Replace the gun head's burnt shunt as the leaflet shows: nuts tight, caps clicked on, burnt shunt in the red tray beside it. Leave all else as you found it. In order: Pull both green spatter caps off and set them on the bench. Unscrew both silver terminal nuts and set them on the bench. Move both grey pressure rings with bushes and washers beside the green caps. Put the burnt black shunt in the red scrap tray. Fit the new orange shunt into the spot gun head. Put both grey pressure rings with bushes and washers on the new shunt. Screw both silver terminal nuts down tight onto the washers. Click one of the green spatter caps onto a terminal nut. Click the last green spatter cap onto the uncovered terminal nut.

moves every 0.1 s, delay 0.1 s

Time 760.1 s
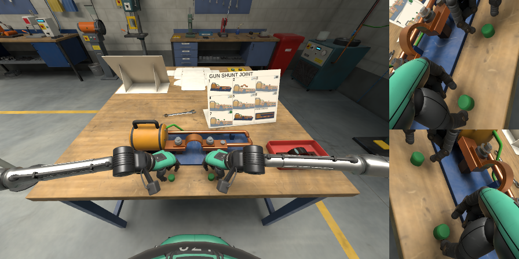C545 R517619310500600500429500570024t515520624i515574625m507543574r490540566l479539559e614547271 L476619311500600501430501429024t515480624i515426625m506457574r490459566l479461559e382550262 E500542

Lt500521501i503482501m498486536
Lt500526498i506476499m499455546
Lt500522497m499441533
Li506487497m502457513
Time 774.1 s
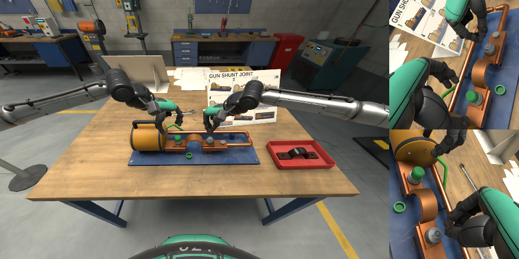C545 R517591343500600500429500571000t516543624i523554626m506550625r490541561l478540555e607535282 L477579337500600501430500429058t515490624i524417626m506417625r490459562l478460557e388538274 E500542

L469477466499500500500r500500502
L470478466
L473479469r500500501
L478484474l501501501
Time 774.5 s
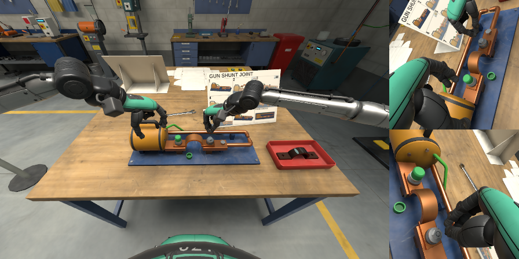C545 R517591343500600500429500571000t516543624i523554626m506550625r490541561l478540555e607535282 L465570324500600501430501428060t515491624i524416626m506416625r490460566l478460559e378534259 E500542

L483488481
L491494490
L497498497
hold
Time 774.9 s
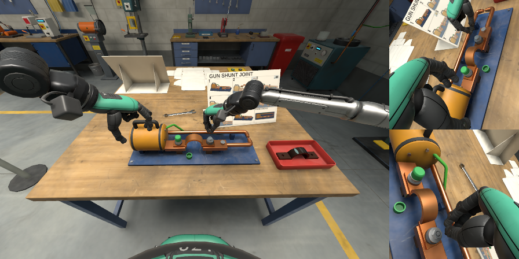C545 R517591343500600500429500571000t516543624i523554626m506550625r490541561l478540555e607535282 L457564315500600501430500429060t515491624i524416626m506416625r490460566l479461560e374531247 E500542

hold
hold
Rt499502499i500501500
Rt498490502i500513503m499494493
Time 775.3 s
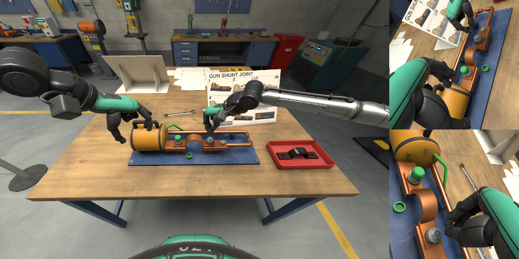C545 R517591343500600500429500571000t516543624i523554626m506550625r490541561l478540555e607535282 L457564315500600500430500429060t515491624i524416626m506416625r490460566l479461560e374531247 E500542

Rt499475503i498531503m499488475r500499501
Rt497456501i495541500m500491459r500500502l501500502
Rt500458498i493536496m501501460r500501503l501499503
Rt500468496i495523495r500501503
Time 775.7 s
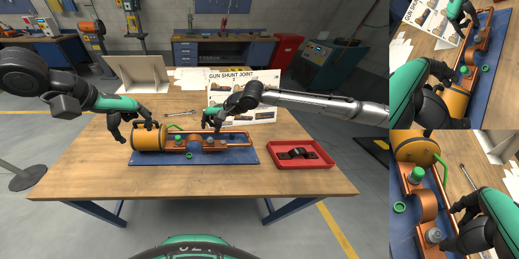C545 R517591343500600500429500571038t514511627i520590628m505538590r490541562l479540556e607535282 L457565315500600500430500429060t515491624i524416626m506416625r490460566l479461560e374531247 E500542

Ri496510496r500500502l500500502
Rt500493498m500501498
Rr500499501l500500501
Rm500500499l500500501
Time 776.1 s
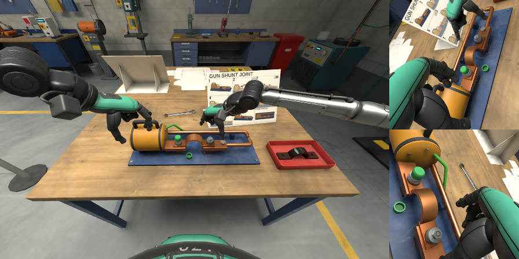C545 R517591343500600500429500571070t515488623i515602625m506543575r490541565l479539559e607535282 L457565315500600500430500429060t515491624i524416626m506416625r490460566l479461560e374531248 E500542

R497499498t500510501i500496500r500499501
R490497493502498499500t500512501i500491500
R485496489507493498500t500512501i500491500
R484498487516483494500t500512500i500494499
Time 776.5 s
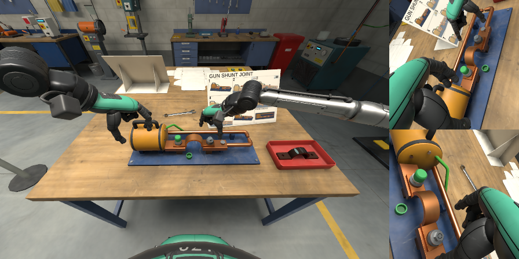C545 R514590341501600502428499569055t515498624i515593627m506543574r490540566l479539560e606534282 L457565315500600500430500429060t515491624i524416626m506416625r490460566l479461560e374531247 E500542

R484500485524475491500t500513500i500492499
R480501482529471490500t500512500i500489500
R477502479530470490500t500512500i500489500
R475503478530470490500t500499500i500497500e499505501
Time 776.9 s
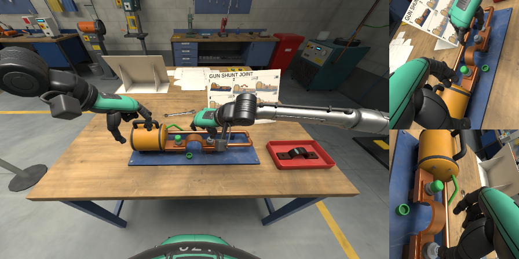C545 R507590336505593537408490539036t515512624i515582626m506543574r490540566l479539560e607535282 L457565315500600500430500429060t515491624i524416626m506416625r490460566l479461560e374531248 E500542

R477505480530471490500t500504500i500496500m500500499r500500499l500500499e499506501
R480509482529471490500t500501500i500496500m500501500r499500500l501500500
R483516485524475491500t500503500i500495500
R487526489514485495500t500504500i500496500m500500501r500500501
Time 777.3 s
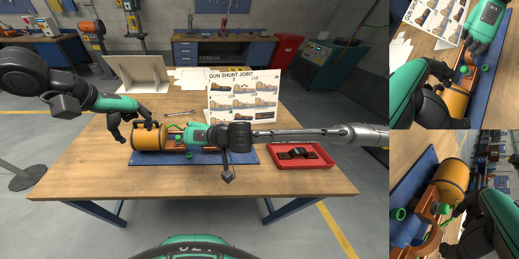C545 R498592329495570571400497496029t515516624i515577626m506544574r490540565l479539559e606538282 L457564315500600500430500429060t515491624i524416626m506416625r490460566l479461560e374531248 E500542

R490533493i500496499m500499500
R495537496t500501500i500499500
R499535499500500500500t500501500i500498500
R501531500i500501500
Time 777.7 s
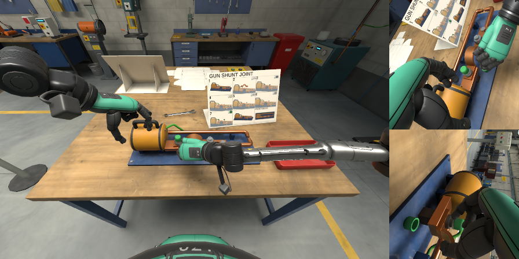C545 R494604327490565576401500487025t515519625i515573625m506543574r490540566l479539560e603547283 L457564315500600500430500429060t515491624i524416626m506416625r490460566l479461560e374531247 E500542

R501523500
R500512499m500501500
hold
hold
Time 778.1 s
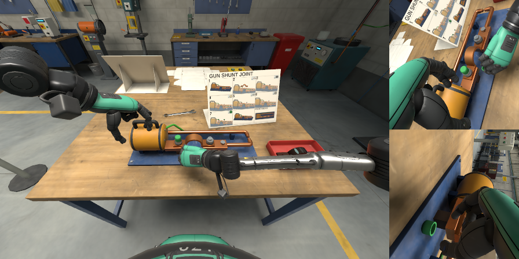C545 R494612327490564576401500487024t515519625i515574625m506543574r490540566l479539560e602554281 L457564315500600500430500429060t515491624i524416626m506416625r490460566l479461560e374531248 E500542

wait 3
R501499501
hold
R500500501
hold
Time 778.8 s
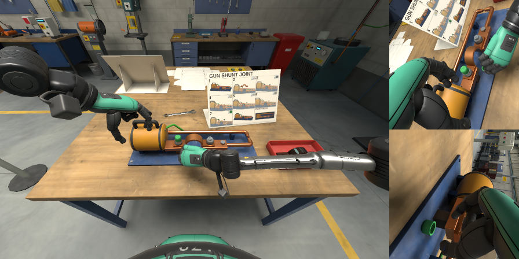C545 R495612327490564576401500487025t515519625i515574625m506544574r490540566l479539560e603554281 L457564315500600500430500429060t515491624i524416626m506416625r490460566l479461560e374531248 E500542

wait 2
R499508505
R499517510
R499522511
R499521509
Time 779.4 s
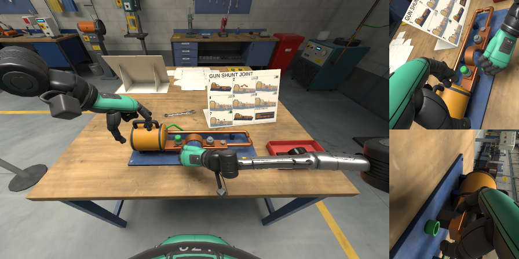C545 R494615329490564576401500487025t515519625i515574625m506544574r490540566l479539560e601555282 L457564315500600500430500429060t515491624i524416626m506416625r490460566l479461560e374531248 E500542

R499518505e494508501
R500515502
R500508500
hold
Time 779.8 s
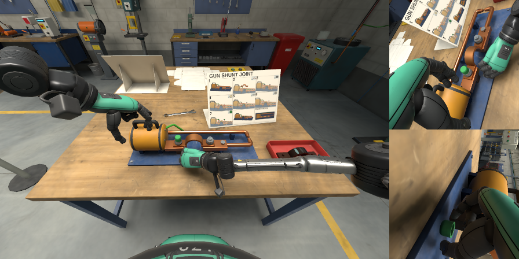C545 R494623332490564576401500487025t515519625i515574625m506544574r490540566l479539560e599559282 L457564315500600500430500429060t515491624i524416626m506416625r490460566l479461560e374531247 E500542

hold
hold
Rt500505500i500496500
hold
Rt500505500
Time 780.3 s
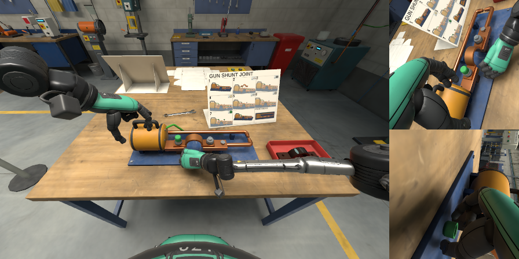C545 R494624332490564576401500487021t515522625i516572625m506544574r490540566l479539560e599560282 L457564315500600500430500429060t515491624i524416626m506416625r490460566l479461560e374531248 E500542

Rt500505500i500496500
Rt500504500
Rt500504500i500496500
Rt500505500i500496500
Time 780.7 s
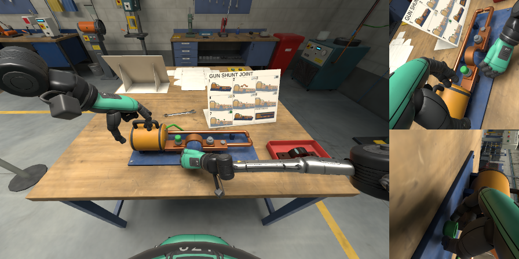C545 R494624332490564576401500487014t515527625i516568625m506544574r490540566l479539560e599560282 L457564315500600500430500429060t515491624i524416626m506416625r490460566l479461560e374531248 E500542

hold
Rt500502499i500498499
Rt500506498i500493498m500500498r500500498l500500498
Rt501511497i501489497m500500497r500500497l500500497
Rt501511497m500500497r500500497
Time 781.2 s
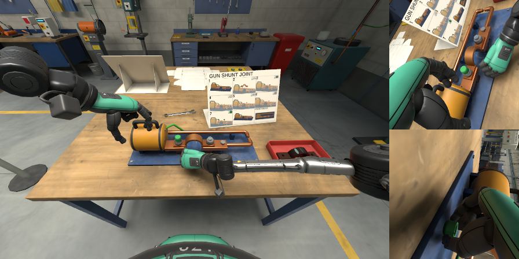C545 R494624332490564576401500487012t515529624i515567625m506544573r490540566l479539559e599560282 L457564315500600500430500429060t515491624i524416626m506416625r490460566l479461560e374531248 E500542

R500497498t501511497m500500497r500500497l501500497
R500491496m500500497r500500497
R501486494m500500497r500500497l501501498
R501484493m500500497r500500497l500500498
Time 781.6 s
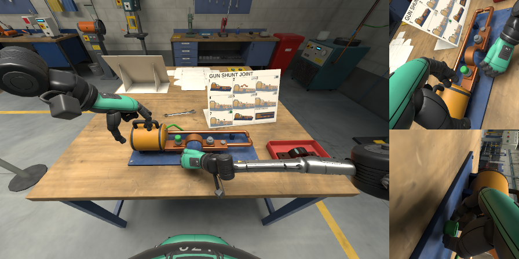C545 R494622331490564576401500487010t515530624i515566625m506544569r490540562l479539556e599559282 L457564315500600500430500429060t515491624i524416626m506416625r490460566l479461560e374531247 E500542

R501487495
R500493497i501489497m500500497r500501497l500500498
hold
Rm500500497l500501498
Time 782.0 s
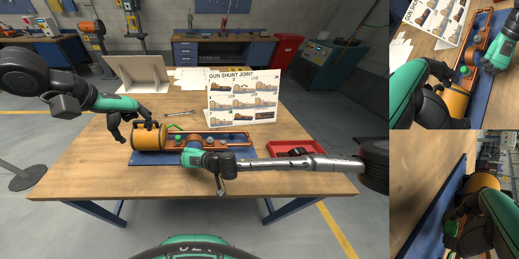C545 R494618329490564576401500487010t515530624i515566625m506544566r491540559l479539553e601556282 L457564315500600500430500429060t515491624i524416626m506416625r490460566l479461560e374531248 E500542

hold
R502500499500502500500m500501498r499501499l500501499
R510499496500509500500
R519498492500518500500
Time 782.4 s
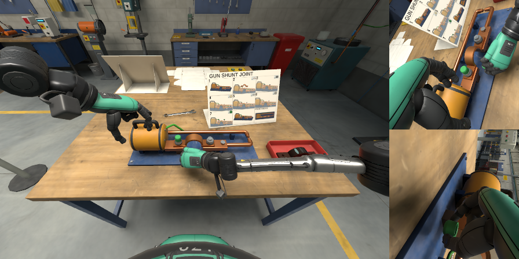C545 R495618329492564576401500489011t515530624i515566625m506545563r490541557l479541551e601557281 L457564315500600500430500429060t515491624i524416626m506416625r490460566l479461560e374531247 E500542

R530498488500528499500r500502499l500501499
R538497485500535499500e504519484
R543496484501540500500e500519487
R545495485501541500500
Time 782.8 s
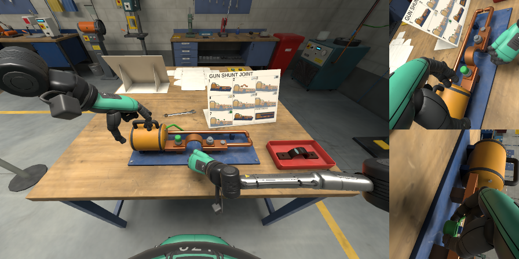C545 R508617324522565573404500529011t515530624i515566625m506545562r490543556l478542550e603563276 L457564315500600500430500429060t515491624i524416626m506416625r490460566l479461560e374532248 E500542

R545496485501542499500
R546496485500542499500
R546496485500542499500
R544495487501540499500e489514499
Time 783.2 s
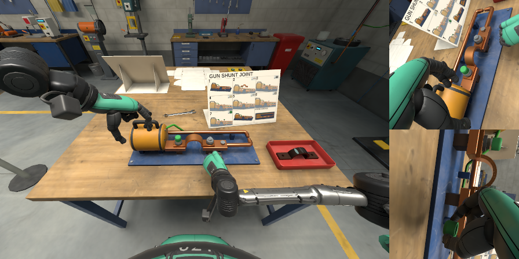C545 R528615317557565550435500576011t515530624i515566625m506545562r490543556l478542550e602571271 L457565315500600500430500429060t515491624i524416626m506416625r490460566l479461560e374531247 E500542

R534497490501532498500
R523497493500522498500
R515498495500516499500e494515489
R515498496500514500500t500510497e492533467
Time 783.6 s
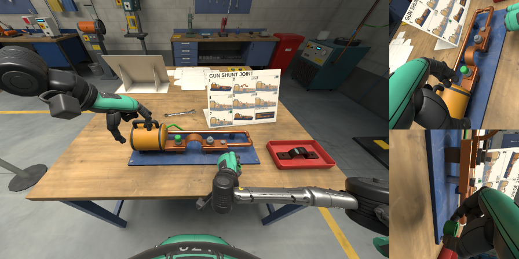C545 R542614313573565524469500595011t515530624i515566625m506545562r490543556l478542550e599575270 L457564315500600500430500429060t515491624i524416626m506416625r490460566l479461560e374531247 E500542

R516499495500515499500e487543452
R520500494500516499500e480544446
R521498494500517499500e475537450
R518500495500513498500e480525464
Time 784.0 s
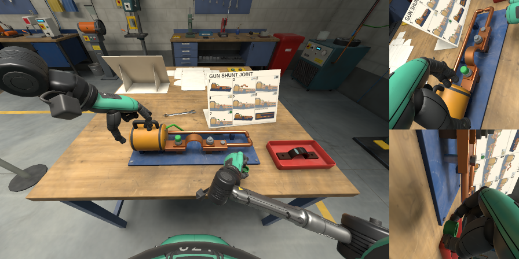C545 R549613310575565507490500600011t515530624i515566625m506545562r490543556l478542550e594589254 L457564315500600500430500429060t515491624i524416626m506416625r490460566l479461560e374531248 E500542

R509499498500507498500e489510484
Re497502496
hold
hold
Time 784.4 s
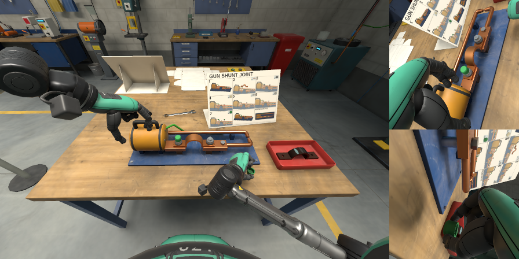C545 R552613309576564500500500600011t515530624i515566625m506545562r490543556l478542550e589596245 L457565315500600500430500429060t515491624i524416626m506416625r490460566l479461560e374531247 E500542

R500500500
hold
R502501500500500513500e502503482
R505503500500500531500
R507504500500500543500e521495452
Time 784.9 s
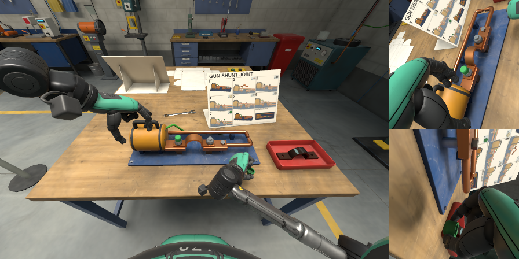C545 R552614309573568500500501600011t515530624i515566625m506545562r490543556l478542550e589596243 L457565315500600500430500429060t515491624i524416626m506416625r490460566l479461560e374531247 E500542

R508504500501500546500e525488449
R509506500501500546500e524483445
R508507499500500547500e519479444
R508508499500500547500e511479446
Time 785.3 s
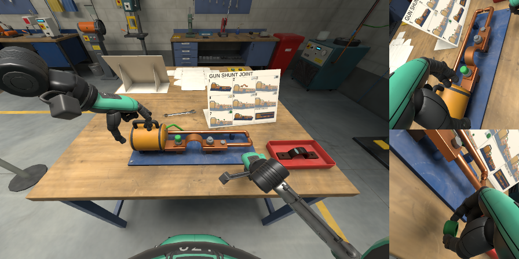C545 R553617310520598500499501600011t515530624i515566625m506545562r490543556l478542550e597592223 L457564315500600500430500429060t515491624i524416626m506416625r490460566l479461560e374531248 E500542

R508509499500501547500e504482453
R509511500500501544500e499487465
R508511501500501539500
R506511501501501526500
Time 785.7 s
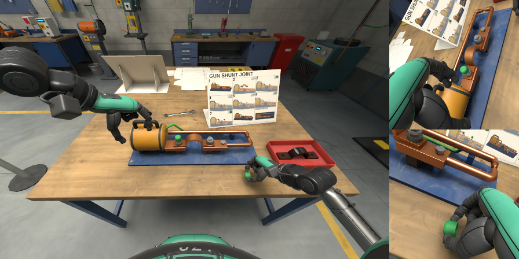C545 R553620309458591498498501600011t514530624i515566625m506545562r490543556l478542550e600585205 L457564315500600500430500429060t515491624i524416626m506416625r490460566l479461560e374531248 E500542

R503512500501501512500
R500511500
R499510500
R500508500
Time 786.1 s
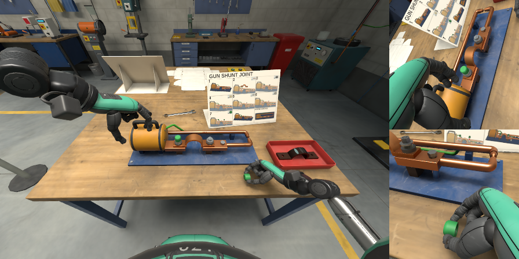C545 R554624309438579500499500600011t514530624i515566625m506545562r490543556l478542550e599585202 L457565315500600500430500429060t515491624i524416626m506416625r490460566l479461560e374532248 E500542

hold
hold
Rt500510498i502491498
Rt500504499i501496499
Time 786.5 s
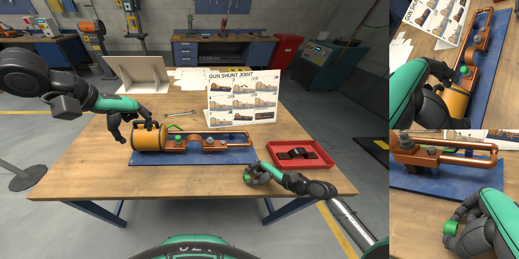C545 R554626310438579500499499600011t515529624i515566625m506545562r490543556l478542550e599585202 L457565316500600500430500429060t515491624i524416626m506416625r490460566l479461560e374532248 E500542

Rt500499500i499500500
Rt500499500i499501500
Rt500499500i500502500
R499500500499500497500t500498500i500502500
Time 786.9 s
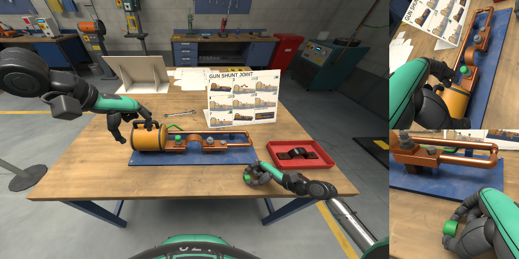C545 R554626310438579500499500600013t515528624i515567625m506545562r490543556l478542550e599585202 L457565315500600500430500429060t515491624i524416626m506416625r490460566l479461560e374532248 E500542

R496499499499499484500t500496500i500504500
R493497499500499469500t500493500i500506500m500499505r500498504l501498502
R492496500501500459500i500504500m500498507r500499503l501498505e494513517
R492497501501501456500m500498508r500498507l500499504
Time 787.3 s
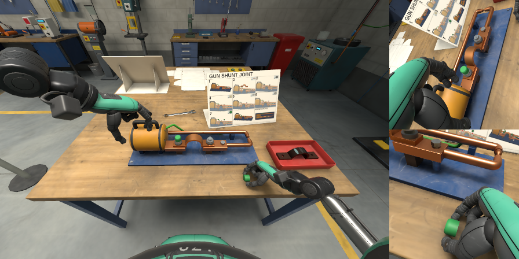C545 R553627309456590498498501600019t515524624i515572625m506545563r490543556l478541551e599585204 L457565315500600500430500429060t515491624i524416626m506416625r490460566l479461560e374531248 E500542

R492498501500500455500m500500506r500500504l500499506
R493499501500500454500t500499500m500501505r500499502
R493500500500500454500r500500502l501499504
R492502500500500455500
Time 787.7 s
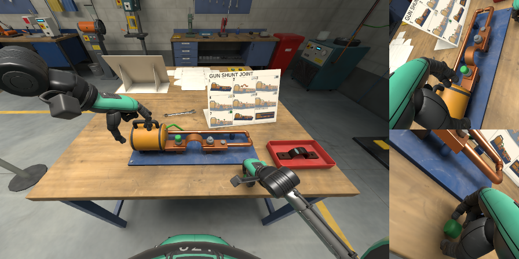C545 R553626309516599500499500600023t515520624i515573625m506543572r490541562l478539558e595593216 L457564315500600500430500429060t515491624i524416626m506416625r490460566l479461560e374531248 E500542

R492503500500499456500r500500502
R492503500500499458500r500500502
R495502500500499471500
Rr500499501
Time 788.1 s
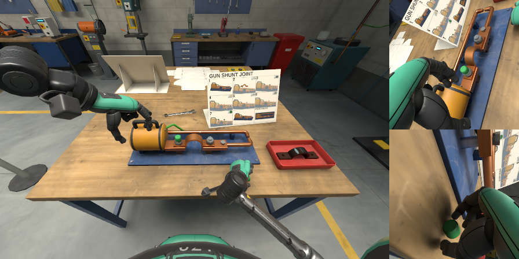C545 R552626309569572500500500600024t515520624i515574625m506544574r490541565l479539560e585600231 L457564315500600500430500429060t515491624i524416626m506416625r490460566l479461560e374531248 E500542

Rr500499501
hold
hold
hold
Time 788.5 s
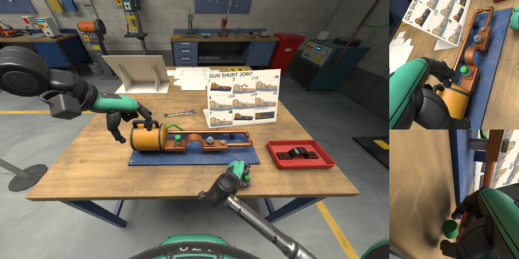C545 R552626309577564501499500600024t515520624i515574625m506544574r490540566l479539560e583600233 L457564315500600500430500429060t515491624i524416626m506416625r490460566l479461560e374531248 E500542

hold
hold
R500501499
hold
hold
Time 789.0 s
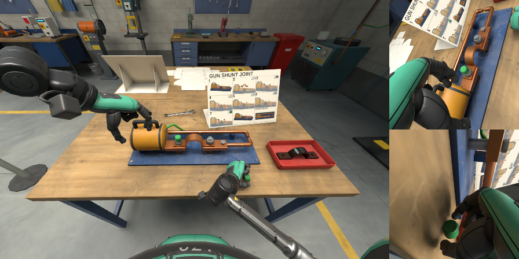C545 R552626309576564501499500600024t515520624i515574625m506544574r490540566l479539560e583600233 L457564315500600500430500429060t515491624i524416626m506416625r490460566l479461560e374531248 E500542

hold
Rt500504500i500496500
hold
Rt500504500
Rt500504500i500496500
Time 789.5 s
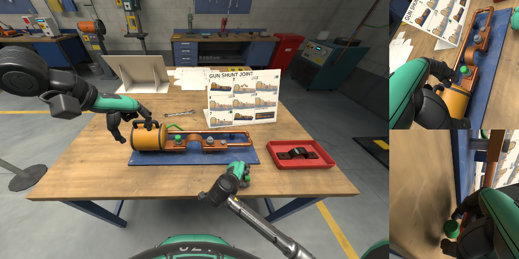C545 R552626309576564501499500600020t515523624i515571625m506544574r490540566l479539560e583600233 L457564315500600500430500429060t515491624i524416626m506416625r490460566l479461560e374531248 E500542

hold
Rt500503500i500496500
Rt500503500i500496500
Rt500504500
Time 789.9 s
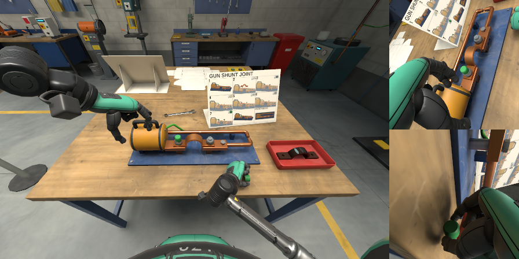C545 R552626309576564501499500600014t515526624i515567625m506544574r490540566l479539560e583600233 L457564315500600500430500429060t515491624i524416626m506416625r490460566l479461560e374531248 E500542

Rt500501500i500499500
Rt500505499i501495499m500500499r500500499l500501499
Rt500509498i501491498m500500497r500500497l500500497
Rt501510497i502489497l501500497
R500496500t501512497i501488497m500500497r500500497l501500497
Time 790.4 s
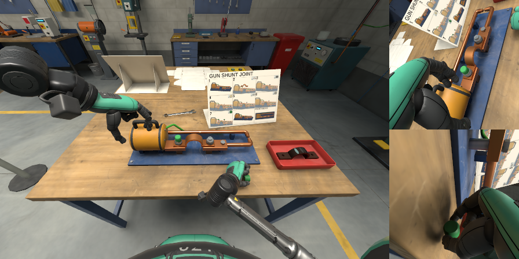C545 R552626309576564501499500600011t515528624i515565625m506544572r490540564l479539558e583600233 L457564315500600500430500429060t515491624i524416626m506416625r490460566l479461560e374531248 E500542

R500490500m500500497r500500497l501501497e492503494
R500485500i501489497m500500497r500500497e487505489
R499484500m500500497r500500497l500500498e484505488
R500487500m500500497r500500497l500500498e488504492
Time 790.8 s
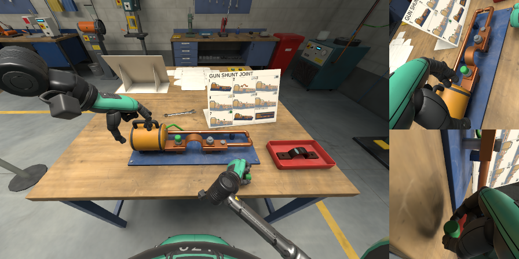C545 R552622309576565501499500600011t515529624i515565625m507544568r490540561l479540554e580601231 L457564315500600500430500429060t515491624i524416626m506416625r490460566l479461560e374531248 E500542

R500493500e493502495
Rm500500497r500501498l500501498 L500500500
hold
hold
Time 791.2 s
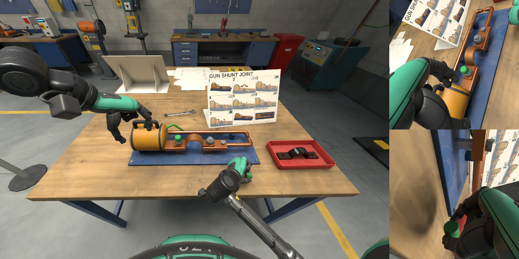C545 R552620309576565501499500600011t515529624i515565625m507544565r491540558l479540552e577602228 L457564315500600500430500429060t515491624i524416626m506416625r490460566l479461560e374531247 E500542

R503497500500500518500m500501498r499501499l500501499
R506495500499500536500
R508495499500501546500
R508499499500501546500r500502499l500501500
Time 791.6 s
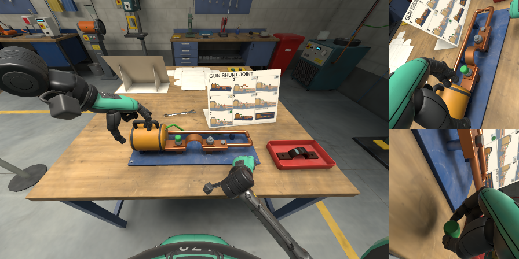C545 R553619309553585500499501600011t515529624i515565625m507545563r490541557l478541551e579601224 L457564315500600500430500429060t515491624i524416626m506416625r490460566l479461560e374531247 E500542

R508501499500500547500
R508503500500500547500
R508504500500501547500
R508506500500501546500
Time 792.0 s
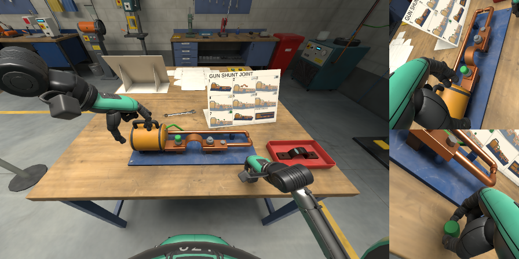C545 R553621309491600499499501600011t515529624i515565625m507545563r490543556l478542551e582598209 L457564315500600500430500429060t515491624i524416626m506416625r490460566l479461560e374531247 E500542

R508507500500501542500
R507508500500501536500
R504509500501501522500
R501510500
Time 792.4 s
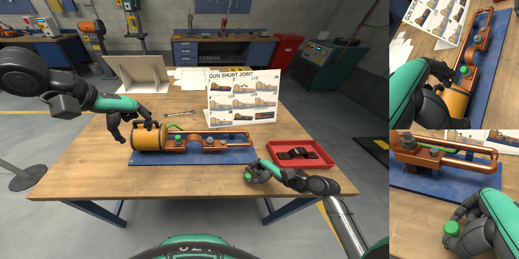C545 R554623309441581499499500600011t515529624i515565625m507545563r490543556l478542551e582595202 L457564315500600500430500429060t515491624i524416626m506416625r490460566l479461560e374531247 E500542

R499511499500500501500
R499510499
R499507500
hold
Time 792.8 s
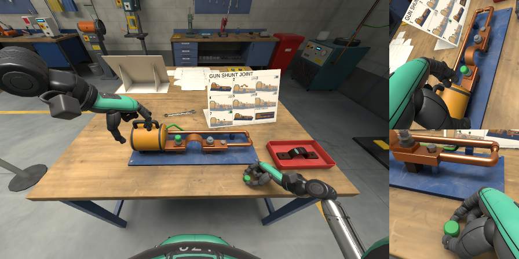C545 R554627309439579500500500600011t515528624i515565625m507545563r490543556l478542551e581595201 L457564315500600500430500429060t515491624i524416626m506416625r490460566l479461560e374531247 E500542

R500502500
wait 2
Rt500506499i501495499
Rt499500500i500500501
Rt500499500i500501500
Rt500498500i500501500
Rt500498500i500502500
